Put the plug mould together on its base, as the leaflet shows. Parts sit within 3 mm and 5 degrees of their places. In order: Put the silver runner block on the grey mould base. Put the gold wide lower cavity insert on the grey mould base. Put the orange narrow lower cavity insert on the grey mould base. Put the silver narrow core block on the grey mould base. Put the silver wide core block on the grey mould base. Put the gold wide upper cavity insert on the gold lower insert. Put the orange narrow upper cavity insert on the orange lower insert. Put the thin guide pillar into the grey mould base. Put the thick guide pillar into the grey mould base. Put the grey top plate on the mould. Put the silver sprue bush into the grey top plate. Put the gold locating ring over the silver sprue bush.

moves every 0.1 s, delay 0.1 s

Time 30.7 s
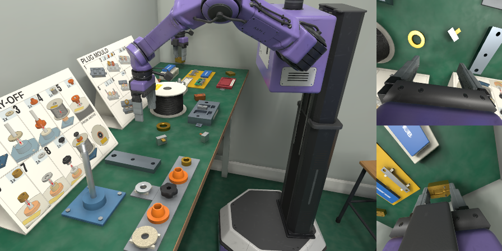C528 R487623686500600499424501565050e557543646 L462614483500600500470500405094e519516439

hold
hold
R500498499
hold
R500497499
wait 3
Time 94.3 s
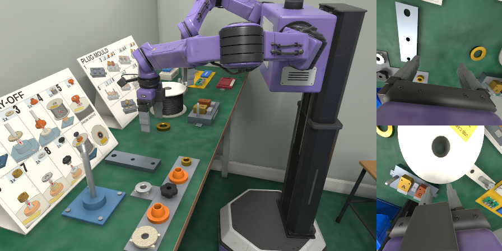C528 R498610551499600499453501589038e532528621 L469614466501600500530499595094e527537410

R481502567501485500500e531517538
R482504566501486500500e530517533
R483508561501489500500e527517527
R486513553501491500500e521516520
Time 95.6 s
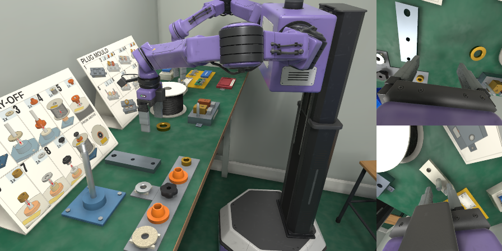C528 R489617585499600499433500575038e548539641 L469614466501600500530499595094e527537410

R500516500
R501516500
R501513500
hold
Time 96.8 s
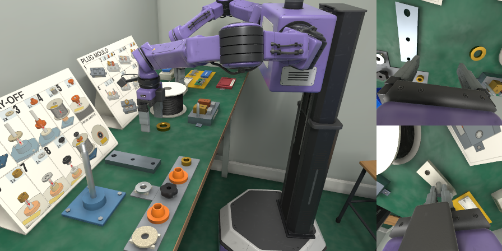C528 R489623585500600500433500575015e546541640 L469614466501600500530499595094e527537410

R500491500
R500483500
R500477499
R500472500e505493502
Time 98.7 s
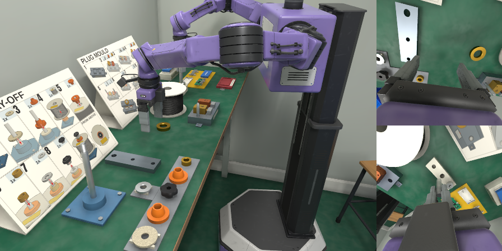C528 R492608581500600500434500575015e549536641 L469614466501600500530500595094e527537410

R536498453e487491488
R538499449e483490483
R538498448e480487479
R539499448
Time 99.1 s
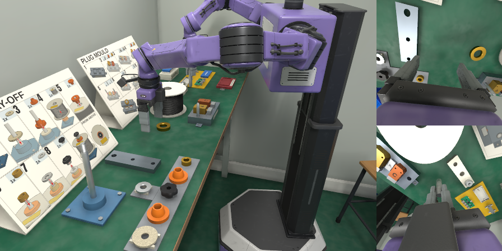C528 R503607565500600500433500575015e545532637 L469614466501600500530500595094e527537410

R538502450
R534510456
R528517464e477499473
R518520477
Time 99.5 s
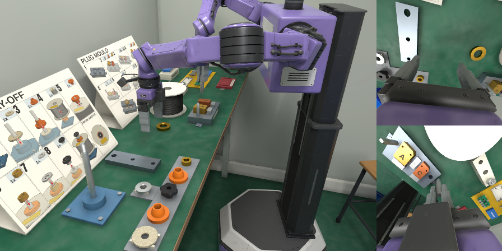C528 R515609549500600500433500575015e537527627 L469614466501600500530499595094e527538410

R509518488
R503512496
R501505499499500500500
R501501500
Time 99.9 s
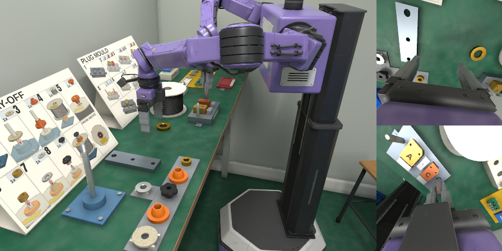C528 R519614545500600500433500575015e532529622 L469614466501600500530499595094e527538410

hold
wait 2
R500502500
R500505500
R501507500
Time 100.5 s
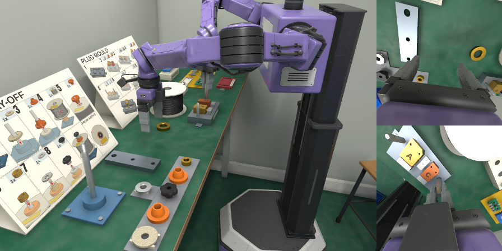C528 R519614545500600499433501575015e532529622 L469614466501600500530499595094e527538410

R501508500
R501509501
R501511501
R501513500
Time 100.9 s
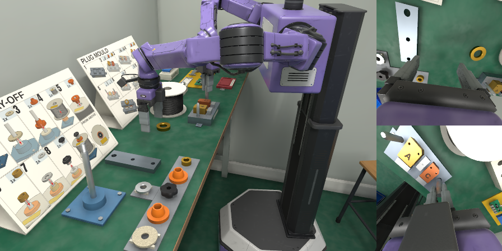C528 R519617545500600499433501575015e531531622 L469614466501600500530499595094e527538410

R501514500e495510498
R501513500e496510499
R501510500
hold
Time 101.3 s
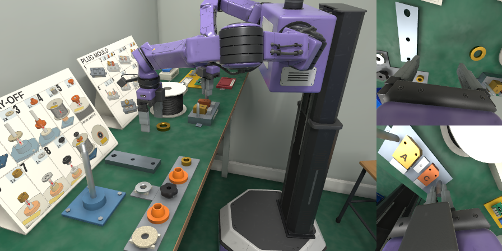C528 R519622545500600499433500575015e530533621 L469614466501600500530499595094e527537410

hold
R501502500
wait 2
R501502500500500499514
R501502500500500499509
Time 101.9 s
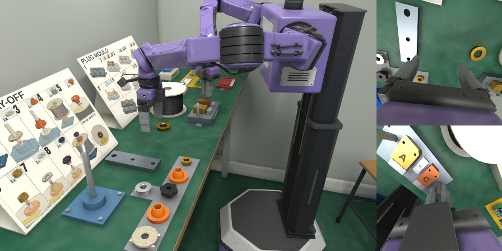C528 R519623545500600499433500575015e530534621 L469614466501600500530499595094e527537410

hold
hold
R500496500 L499501498500500500484
R500490500 L497503493
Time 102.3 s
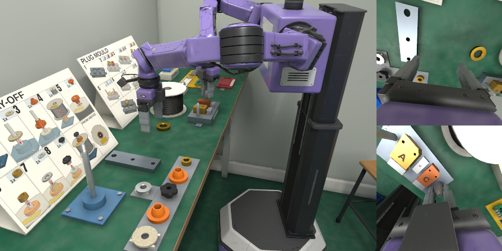C528 R519623545500600499433501575024e529534621 L469614466501600500530499595092e527538410

R500482500 L492508484
R500476501 L485515473
R497475509500500500540e513490513 L479521463
R492480521500500500540e519497523 L474525455500501501500
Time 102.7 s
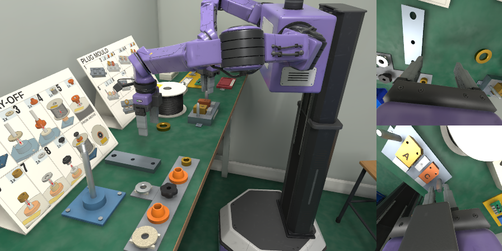C528 R519617545500600499433501575024e531531622 L465617460501600500530499595078e528539409

R485488537500500500540e527505534 L473527455
R479496551500500500531e534511540 L475529459500502501500
R476501560e539515541 L481527469
R475503563e540517538 L489523481
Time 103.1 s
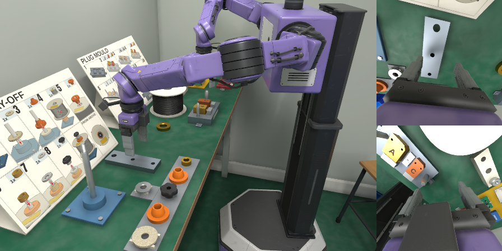C528 R514613557500600499433501575094e539532631 L457627446501600501531499595078e527544408

R476504562e538517532 L495516492
R477503559e535516526
R481503551
R486502538
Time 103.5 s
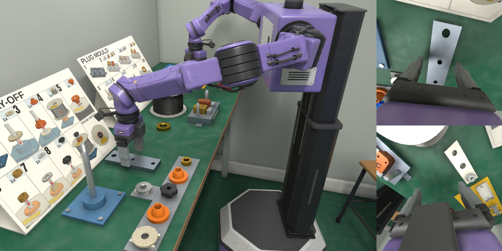C528 R506614578500600498433501575094e553537643 L455632442501600500532499595078e526547409

R491501524 L500500500
R495501512
hold
hold
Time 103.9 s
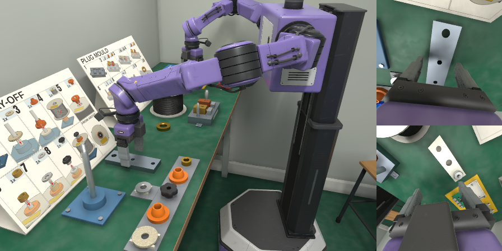C528 R504615586500600499433501575094e558540647 L455632443501600500532499595078e526547409

R500500500
hold
L500501500
L500505500
L499509500
L499512500
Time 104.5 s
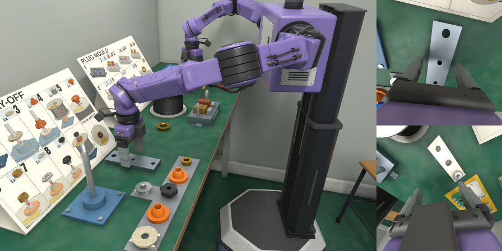C528 R503615586500600499433501575094e558540647 L455633443500600500532499595078e526547409

L500512500
L500509501
L500504501500500500500
L500501500
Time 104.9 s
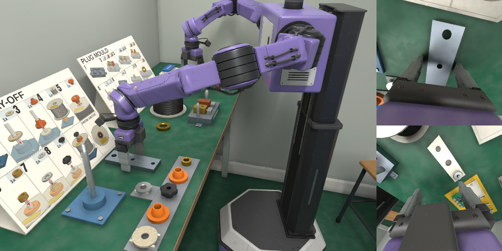C528 R503615586500600499433501575094e558540647 L454636443501600500532499595078e525549410

hold
hold
L500500500500500500460
L500500500500500500460
L500500500500500500460
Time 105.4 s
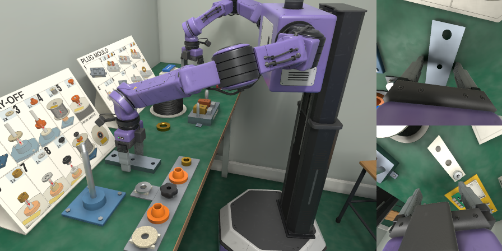C528 R503615586500600499433501575094e558540647 L454637443501600500532499595060e525549410

L500500499500500500490
L500497499500500500490
L500493499500500500490
L500484499e504497496
L500472499
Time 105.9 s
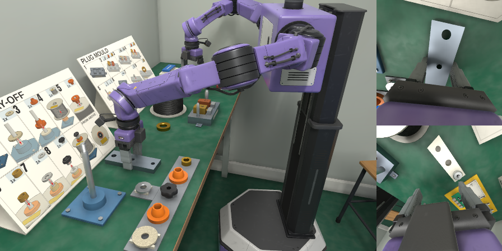C528 R503615586500600499433501575094e558540647 L454637443501600500532499595056e525549410

L499465501
R502499501500500500500 L500468502
L500474502
hold
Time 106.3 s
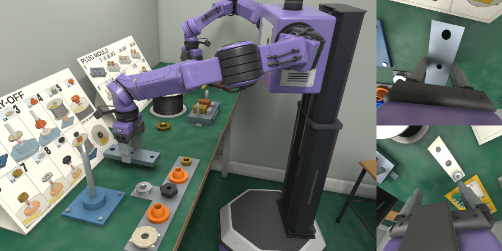C528 R503615586500600499433501575094e558540647 L454629442501600500532499595056e527546409

hold
hold
hold
hold
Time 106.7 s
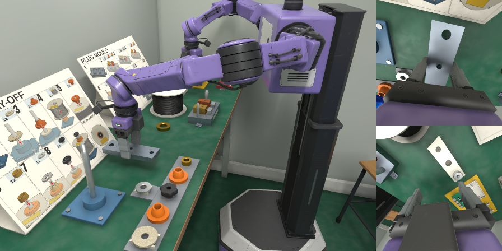C528 R503615586500600499433501575094e558540646 L454626442501600501532499595056e527545408

hold
L501495501
L501494501
hold
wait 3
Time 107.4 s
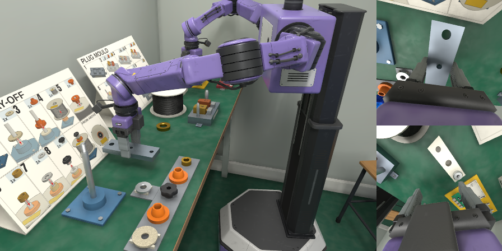C528 R503615586500600499433501575094e558540646 L454625442501600501532499595056e527545408

L502490502500501500500
L505485504500502500500
L513477510500505500500
L522473517500509500500
L534473528500514500500
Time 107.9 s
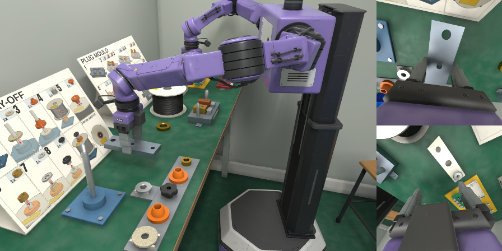C528 R503615586501600499433501575094e558540646 L456622444501600500535499594056e528544408

L543475536500519500500
L549480544500523500500e512495490
L552483547500527500500
L552488550500530500500
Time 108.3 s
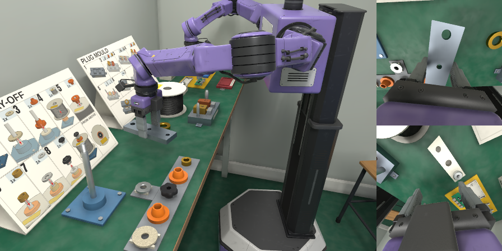C528 R503615586501600499433501575094e558540646 L470615456501600500555500584056e533540404

L550491552500532500500
L547493553500533500500
L545492554500534499500
L542491555500535499500
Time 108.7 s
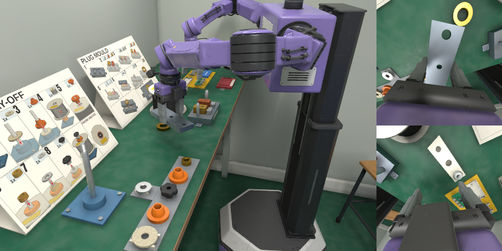C528 R503615586501600499433501575094e558540646 L486613473500600500581500558056e533539404

L540491557500535500500e476495526
L538491559500534500500
L536492561500533500500
L533493563500532500500
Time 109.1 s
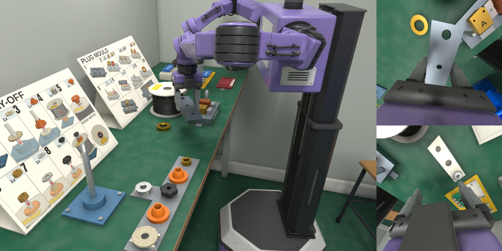C528 R503615586500600499433501575094e558540646 L499611491500600499598500522056e525537412

L530494565501530500500
L527493565501527500500e472499556
L523492564501524499500e476501557
L519495557500519499500
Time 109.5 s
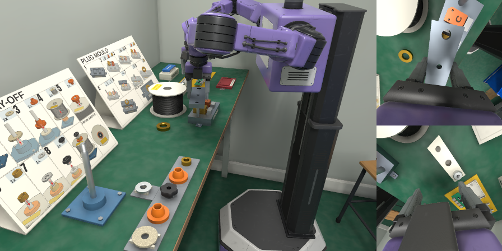C528 R503615586500600499433501575094e558539646 L509610513500600499599500488056e515535429

L515499549500514500500
L511504534501509500500
L506507519501505500500
L502505507
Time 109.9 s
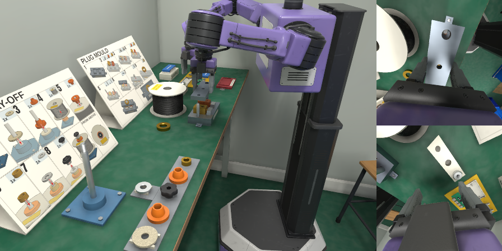C528 R503615586500600499433501575094e558540646 L514611528500600499596500472056e510536446

hold
hold
hold
hold
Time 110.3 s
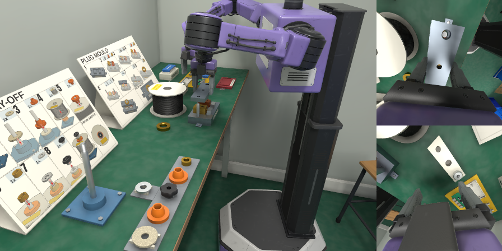C528 R503615586500600499433501575094e558540646 L514612529500600499596499470056e509537447

hold
hold
L500497499
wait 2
L500499498
L500500497
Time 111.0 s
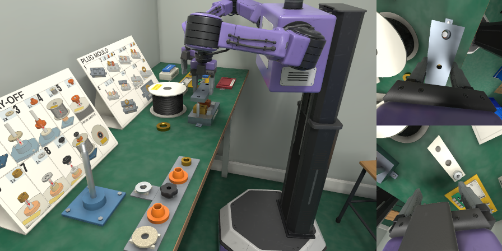C528 R503615586500600499433501575094e558540646 L514613529500600499596499471056e509537447

L500503497
L500504498
L501505499
L500505500
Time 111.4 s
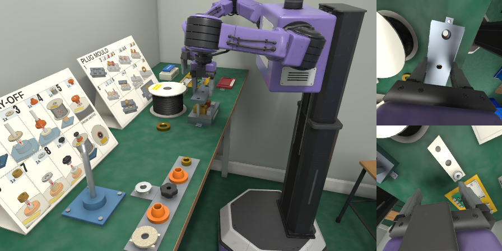C528 R503615586500600499433501575094e558540646 L514614528500600499596499471056e509538447

L500507500
L500510500
L501512499
L501512499e499512501
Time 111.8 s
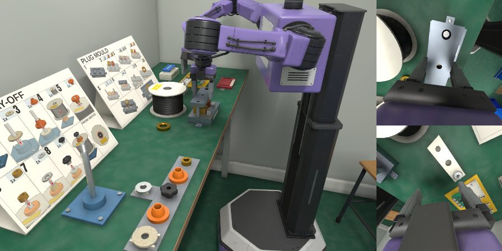C528 R503615586500600499433501575094e558540646 L514618528500600499596499471056e509540447

L501509499e499510500
L501505500e499508500
Le500501501
L501498499
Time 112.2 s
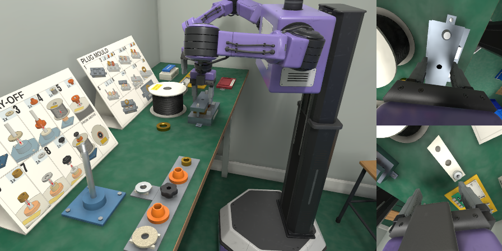C528 R503615586500600499433501575094e558540646 L514623528500600499596499471056e508544447

hold
hold
hold
L501501499500501500515
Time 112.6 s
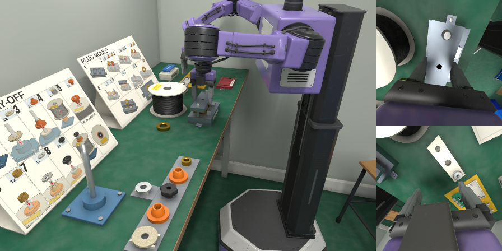C528 R503615586500600499433501575094e558540646 L514623528500600499596499471056e508544447

L501501499500501500508
hold
L500501500
R499500501500500500460 L500500500
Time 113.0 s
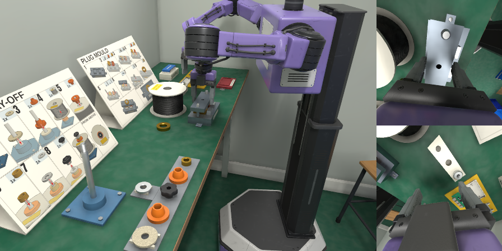C528 R504615586500600499433501575094e558540646 L514623528500600499595499470064e508544447

R496501503500500500460 L500495500
R492503506500500500468 L500488499500499500500
R484506512 L498480495500494501500
R476511518 L495477488500488500530
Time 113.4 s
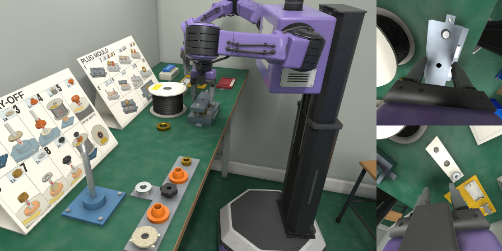C528 R502615587500600499434501575050e558541646 L514621528500600499595499470064e508543447

R472516521 L489479475500478500500
R473520520 L483484465500469500500
R481519514 L478490461500461500500e513485464
R490516508500500501500 L476494462500457500500e513489468
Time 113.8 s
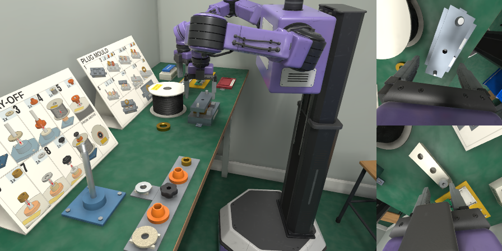C528 R493621594501600499433501575050e555542645 L510614520500600500600500496094e511537440

R497510503 L475497467500456500500e512491474
L475499471499456500500e511491480
L473499475499456500500e509492486
L471500478499455500500
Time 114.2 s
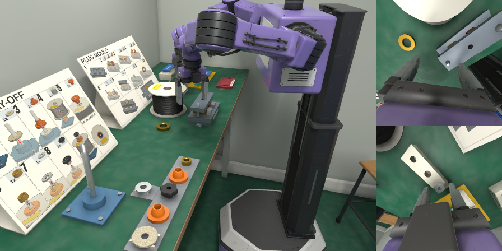C528 R492624595500600499433501575050e554543645 L501613509500600500589500546094e515533430

L468500481500455500500
L465500484500455500500
L462500486500456500500e500495503
L459500489500457500500e497497507
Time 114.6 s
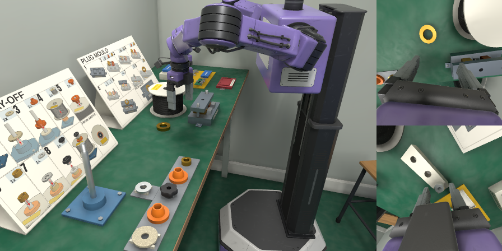C528 R492624595500600499433501575050e554543645 L490613502501600500553500585094e517530428

L456500493500461501500e494499512
L457501496500467501500e492500516
L465503499500476501500e492503516
L475505501500485500500
